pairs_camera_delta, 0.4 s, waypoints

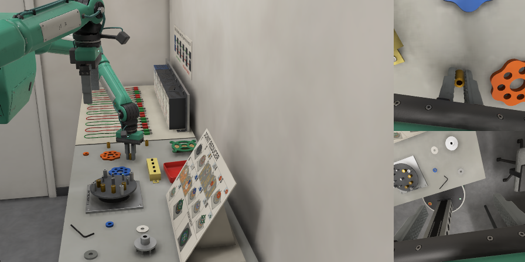R -272 -101 1156, -1 93 37, 6 37 -93, 110. L -291 114 1965, -1 93 37, -96 -12 27, 15. Base. Camera 843, 1 -93 -37

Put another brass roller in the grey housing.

R: position x=+0 y=+0 z=+0 | L: position x=+1 y=-19 z=-14 rotation rx=+0.0 ry=+0.0 rz=+0.2 grip=-15 | base forward=+0 left=+0 turn_left=+0.0
